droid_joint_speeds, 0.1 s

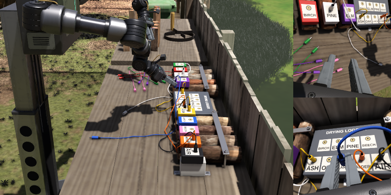R joints 81 -3 -121 87 -42 -59 -22, 610 47 1014, 79 17 -59, 20 -98 0, 12. L joints 66 78 -64 115 -63 5 -69, 477 401 1145, 33 -41 -85, -32 -90 31, 27. Torso joints 917. Base. Camera 589 -1634 1701, -6 91 -42, 100 7 0

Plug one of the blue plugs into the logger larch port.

[-0.22, -0.18, -0.31, -0.71, 0.63, 0.36, -0.42, 1.00, -0.01, 0.00, 0.00, 0.00, 0.01, -0.01, 0.00, 0.76, 0.003, 0.000, 0.000, 0.00]
